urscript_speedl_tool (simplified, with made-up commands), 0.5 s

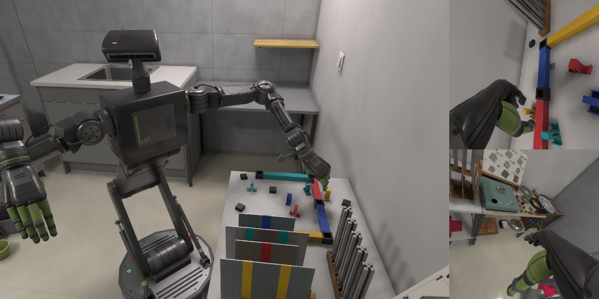R -430 485 510, 0 100 0, 61 0 -80, 96, tips 15 -12 123, 21 106 124, 4 106 125, -13 107 122, -28 104 102. L 381 712 940, 30 94 17, -54 2 84, 30, tips 15 -16 124, 15 -78 126, 6 -44 74, -10 -40 66, -22 -39 60. Base. Camera 793, 0 50 87, 100 0 0

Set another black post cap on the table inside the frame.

right: speedl(in_tool([0.000, 0.002, 0.001, 0.00, 0.00, 0.00]), a=5)
right: rq_move(0)
right: set_thumb([0.000, 0.000, 0.000])
right: set_index([0.000, 0.000, 0.000])
right: set_middle([0.000, 0.000, 0.000])
right: set_ring([0.000, 0.000, 0.000])
right: set_little([0.000, 0.000, 0.000])
left: speedl(in_tool([-0.098, -0.140, 0.078, -0.22, 0.13, -0.60]), a=5)
left: rq_move(174)
left: set_thumb([0.000, 0.000, 0.000])
left: set_index([0.000, 0.000, 0.000])
left: set_middle([0.000, 0.000, 0.000])
left: set_ring([0.000, 0.000, 0.000])
left: set_little([0.000, 0.000, 0.000])
set_base([0.000, 0.000, 0.000])
